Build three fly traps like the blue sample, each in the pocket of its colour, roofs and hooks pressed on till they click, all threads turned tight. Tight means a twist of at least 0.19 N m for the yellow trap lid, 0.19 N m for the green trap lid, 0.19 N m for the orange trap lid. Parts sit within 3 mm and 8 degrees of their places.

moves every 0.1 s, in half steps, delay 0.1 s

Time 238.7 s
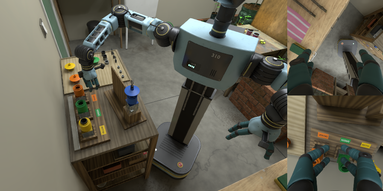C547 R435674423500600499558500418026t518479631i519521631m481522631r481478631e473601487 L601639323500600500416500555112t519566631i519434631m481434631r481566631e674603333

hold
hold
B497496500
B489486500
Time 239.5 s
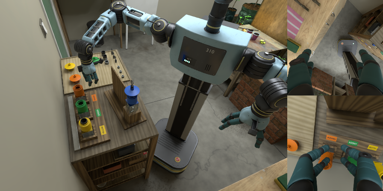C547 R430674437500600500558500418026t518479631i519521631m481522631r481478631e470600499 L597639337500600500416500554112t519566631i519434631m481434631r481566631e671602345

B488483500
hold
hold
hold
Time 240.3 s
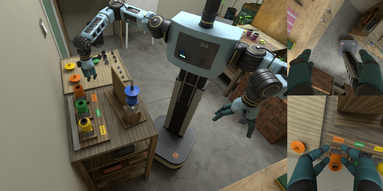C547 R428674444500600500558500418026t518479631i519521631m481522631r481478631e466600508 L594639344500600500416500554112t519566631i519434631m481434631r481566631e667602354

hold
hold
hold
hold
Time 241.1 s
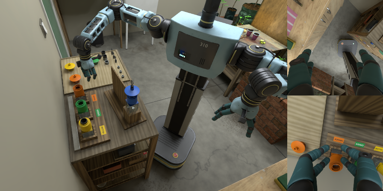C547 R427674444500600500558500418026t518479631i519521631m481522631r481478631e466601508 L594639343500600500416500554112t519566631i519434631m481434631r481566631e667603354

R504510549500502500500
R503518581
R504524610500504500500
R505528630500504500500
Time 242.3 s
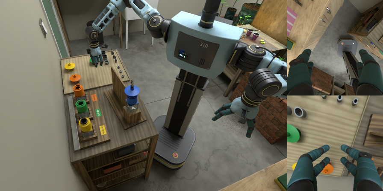C547 R429687495500600499553499415026t518479631i519521631m481522631r481478631e483587523 L594639343500600500416500554112t519566631i519434631m481434631r481566631e667603354

R506532643
R505532645502506501500e520518519
R505532645e518530520
R506534643502504501500
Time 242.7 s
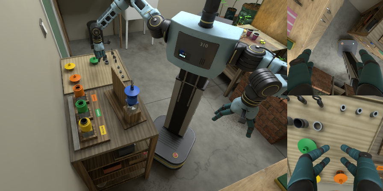C547 R429692517500600499551499414026t518479631i519521631m481522631r481478631e487588526 L594639343500600500416500554112t519566631i519434631m481434631r481566631e667603354

R505536639502504501500
R507536630502504501500
R506536617502504501500
R504532595
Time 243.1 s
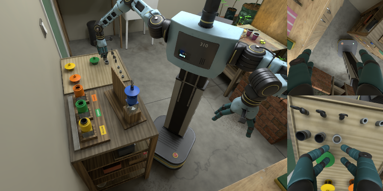C547 R430698539500600499549499413026t518479631i519521631m481522631r481478631e489594529 L594639344500600500416500554112t519566631i519434631m481434631r481566631e667603354

R501528570502502501500
R501524544
R502520527
R501518513
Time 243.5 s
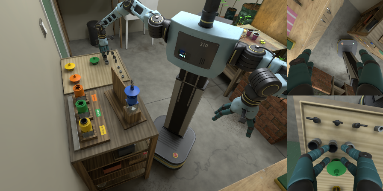C547 R430703550500600499548499412026t518479631i519521631m481522631r481478631e488601529 L594639344500600500416500554112t519566631i519434631m481434631r481566631e667603354

R501514507
R501510503
hold
hold
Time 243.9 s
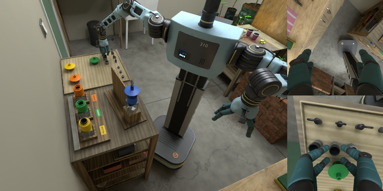C547 R430705551500600499548499412026t518479631i519521631m481522631r481478631e487604529 L594639344500600500416500554112t519566631i519434631m481434631r481566631e667603354

hold
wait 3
R502500496
hold
hold
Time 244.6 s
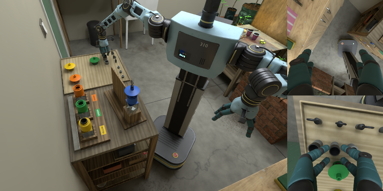C547 R430705551500600500548500412026t518479631i519521631m481522631r481478631e487604528 L594639344500600500416500554112t519566631i519434631m481434631r481566631e667603354

hold
hold
R500514500
R499528502t500504500i500495500m500495500r500505500
R498530499
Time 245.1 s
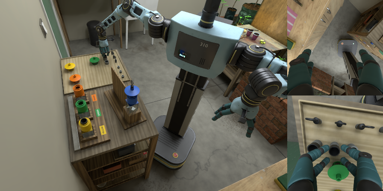C547 R430706551500600499548499412026t518479631i519521631m481522631r481479631e486604528 L594639344500600500416500554112t519566631i519434631m481434631r481566631e667603354

R500522500t500504500i500495500r500505500
Rt500504500i500495500m500495500r500505500
Rt500504500i500495500m500496500r500505500
R502500501t500504500i500495500m500496500r500505500
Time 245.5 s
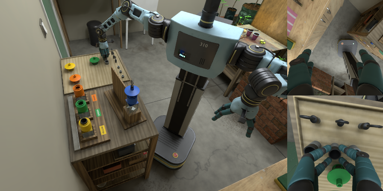C547 R430710551500600499548499412015t518484631i519515631m481516631r481485631e485607527 L594639344500600500416500554112t519566631i519434631m481434631r481566631e667603354

Rt500504500i500495500m500495500r500501500
Rt500499500i500500499r500499500
Rt500501500i500497499m500499500r500502499
Rt500506497i500489495m500492496r500512495
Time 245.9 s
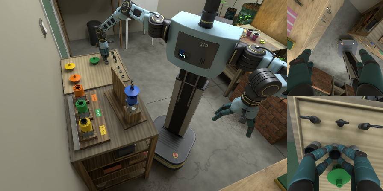C547 R430710551500600500548500412012t518486631i519514631m481512631r481485631e485607527 L594639343500600500416500554112t519566631i519434631m481434631r481566631e667603354

Rt500512495i500481492m500485493r500520492
Ri500483493r500517493
Rt500508497i500486494m500488494
Rr500512495
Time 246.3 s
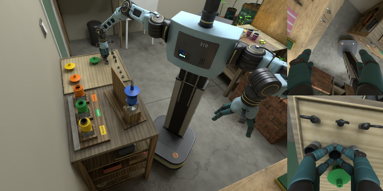C547 R430710551500600500548500412004t519490630i519510630m481510630r481490630e485608527 L594639344500600500416500554112t519566631i519434631m481434631r481566631e667603354

hold
R503494499
R503476499e511486509
R502456496
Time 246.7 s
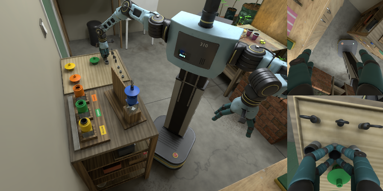C547 R430710551500600500548500412004t519489630i519510630m481509630r481490630e485607527 L594639344500600500416500554112t519566631i519434631m481434631r481566631e667603354

R501442472
R498438441t499509496i500484492m500487494r500515493
R496442405t499510495i500482491m500485492r500517491
R496446379500500500500t499512495i500480490m500483491r500519490e505434493
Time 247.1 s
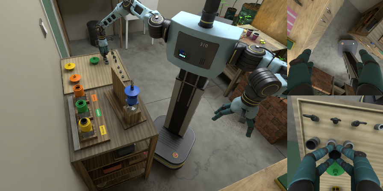C547 R430702546500600500548500412004t519490630i519510630m481509630r481490630e487601529 L594639344500600500416500554112t519566631i519434631m481434631r481566631e667603354

R496452362e500442489
R496456353t499511495e495454487
R495460349
R495462349
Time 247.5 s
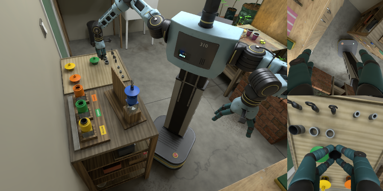C547 R428694525500600501548501412003t519490629i519509630m481509629r481491630e487591527 L594639343500600500416500554112t519566631i519434631m481434631r481566631e667603354

R495464349
R497466350
R497466350e469500476
R497466350e468510478
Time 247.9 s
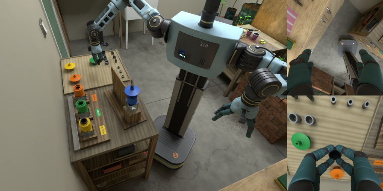C547 R427689502500600500548500412003t519490629i519509630m481509629r481491630e484587524 L594639343500600500416500554112t519566631i519434631m481434631r481566631e667603354

R496464351e464520477
R496464351
R496464351
R496464351
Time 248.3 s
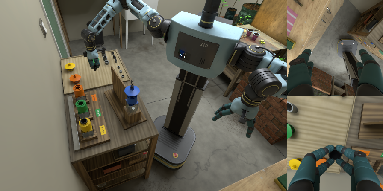C547 R426684478500600500548500412003t519490629i519509630m481509629r481491630e478589520 L594639343500600500416500554112t519566631i519434631m481434631r481566631e667603354

R496464351
R496464353t499506497i501487494m501489495r501512495
R496464353i501487494m501489495r501512495
R496464353t499508497i501484493m501487494r501514494
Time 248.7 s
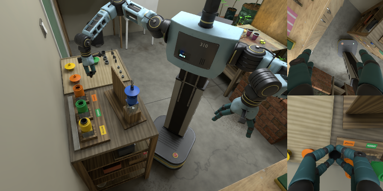C547 R425678455500600500548500412004t519490629i519510630m481509629r481490630e470595513 L594639343500600500416500554112t519566631i519434631m481434631r481566631e667603354

R496466351t499510496i501483492m501485493r501517492
R496466351t499509497i501485493m501487494r501515493
R496468351t499510496i501483492m501485493r501517492
R496470351t499511495i501481490m501483491r501519490e462560376
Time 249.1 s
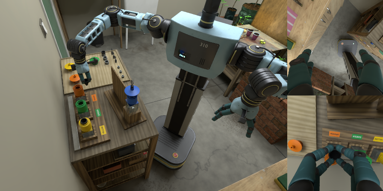C547 R423673432501600500548500412003t519490630i519509630m481509629r481490630e461607500 L594639343500600500416500554112t519566631i519434631m481434631r481566631e667603354

R498478358i501480489m501483491r501519490e471548371
R498484369i501481490m501483492r501519491
R500494394i501481490m501483491r501518491
R500504422i501481490m501483491r501518491
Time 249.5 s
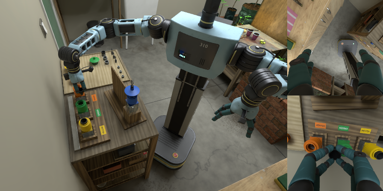C547 R422670410501600500548500412003t519490630i519509630m481509629r481491630e456616481 L594639343500600500416500554112t519566631i519434631m481434631r481566631e667603354

R501512451i501481490m501483491r501518491
R501518472i501481490m501483492r501518491
R502520486t499509496i501484492m501486493r501515493
R500518494t499507497i501487494m501489495r501512494
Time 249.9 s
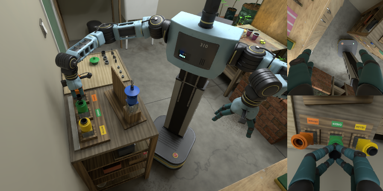C547 R422672401500600500548500412003t519490630i519509630m481509629r481491630e455618471 L594639343500600500416500554112t519566631i519434631m481434631r481566631e667603354

R501514498i501487494m501489495r501512494
Ri502487494m502489495r502512494
Ri502487494m502489495r502513494
Ri502487494m502489495r502513494
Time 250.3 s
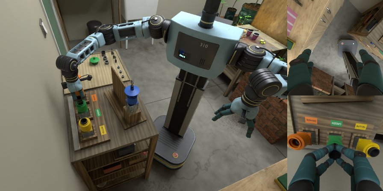C547 R422674401500600500548500412004t519490630i519510630m481509630r481490630e456619470 L594639343500600500416500554112t519566631i519434631m481434631r481566631e667603354

R501498503i502487494m502489495r502513494
Ri502487494m502489495r502513494
Ri502487494m502489495r502513494
Ri502487494m502489495r502513494
R501498503i502487494m502489495r502513494
Ri502487494m502489495r502513494
Ri502487494m502489495r502513494
R503498503i502487494m502489495r502513494
Ri502487494m502489495r502513494
Ri502487494m502489495r502513495
Ri502487494m502489495r502513495
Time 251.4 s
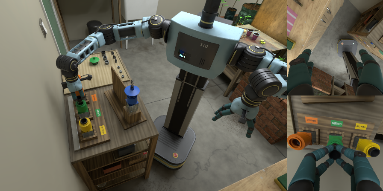C547 R422674401500600500548500412004t519490630i519510630m481509630r481490630e456619470 L594639343500600500416500554112t519566631i519434631m481434631r481566631e667603354

Ri502487494m502489495r502513494
R501506503i502487494m502489495r502513494
R501520503i502487494m502489495r502513494
R504530502i502487494m502489495r502513494
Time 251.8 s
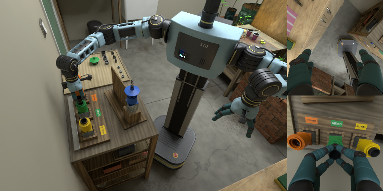C547 R422674401500600500548500412004t519490630i519510630m481509630r481490630e456619470 L594639343500600500416500554112t519566631i519434631m481434631r481566631e667603354

R504532502i502487494m502489495r502513494
R502526501i502487494m502489495r502513494
Ri502487494m502489495r502513494
Ri502487494m502489495r502513494
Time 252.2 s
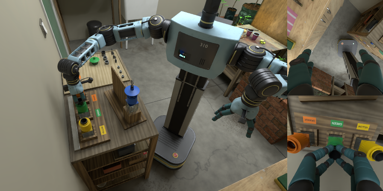C547 R422679401500600500548500412004t519490630i519510630m481509630r481490630e456621470 L594639343500600500416500554112t519566631i519434631m481434631r481566631e667603354

Ri502487494m502489495r502513494
Rt498507497i502487494m502489495r502513494
Ri502487494m502489495r502513494
Ri502487494m502489495r502513494
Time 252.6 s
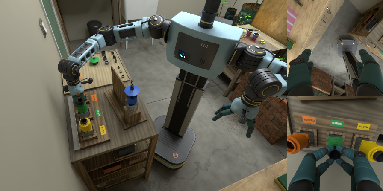C547 R422680401500600500548500412004t519490630i519510630m481509630r481490630e456621470 L594639343500600500416500554112t519566631i519434631m481434631r481566631e667603354

Ri502487494m502489495r502513494
R502500501i502487494m502489495r502513494
R502504501i503487494m502489495r502513494
R502508501i503487494m503489495r503513494
R501512503i503487494m503489495r503513494
R501512503i503487494m503489495r503513494
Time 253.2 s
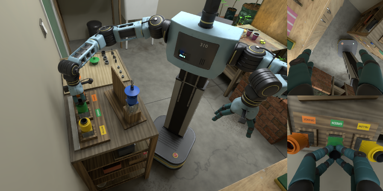C547 R422680401500600500548500412004t518490630i519510630m481510630r481490630e456621470 L594639343500600500416500554112t519566631i519434631m481434631r481566631e667603354

R501512503i503487494m503489495r503513494
R504510502i503487494m503489495r503513494
R502512501t499509496i503485493m503486493r503515493
R502498501t499510495i502483492m502484492r502517492
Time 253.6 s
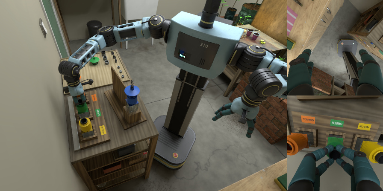C547 R422681401500600500548500412004t518489630i519509630m481510630r481490630e456621470 L594639343500600500416500554112t519566631i519434631m481434631r481566631e667603354

Ri502484492m502484492r502517491
Ri502484492m502484492r502517491
Rt499510496i503484492m502484492r502517492
Ri503484492m502484492r503516492
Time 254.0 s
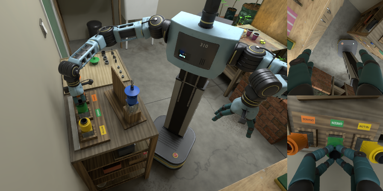C547 R422682401500600500548500412003t519490629i519509630m481509630r481491630e456622470 L594639343500600500416500554112t519566631i519434631m481434631r481566631e667603354

Ri503483492m503484492r503516492
Rt499506498i501491496m501491496r501509496
Rt500501500i500499500m500499500r500501500
Rt500498500i500502500m500502500r500498500
Rt500496500i500504500m500504500r500497500
